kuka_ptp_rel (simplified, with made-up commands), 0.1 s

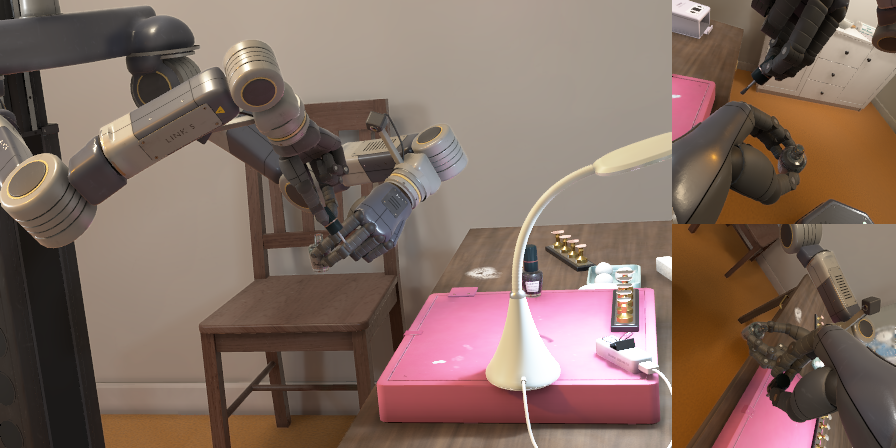R joints 16 76 -52 59 93 -92 -82, 568 -22 927, 25 14 -96, -44 90 2, 11, tips 15 34 124, 24 59 125, 6 62 125, -10 43 56, -22 41 51. L joints 18 57 -38 48 94 -99 -19, 509 50 853, -70 -42 -58, -53 85 2, 22, tips 13 -26 124, 23 -65 126, 5 -61 126, -10 -43 56, -22 -42 51. Torso joints 463. Camera 1463 -1200 1226, -58 78 -21, 81 58 -10

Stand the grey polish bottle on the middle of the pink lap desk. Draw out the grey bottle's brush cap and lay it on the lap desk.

R: PTP_REL {A1 0.18, A2 -2.03, A3 0.46, A4 -1.22, A5 -1.53, A6 3.86, A7 -5.27}
R: GRIP(0.0)
L: PTP_REL {A1 2.26, A2 -1.92, A3 0.45, A4 3.91, A5 -2.20, A6 4.03, A7 4.32}
L: GRIP(6.5)
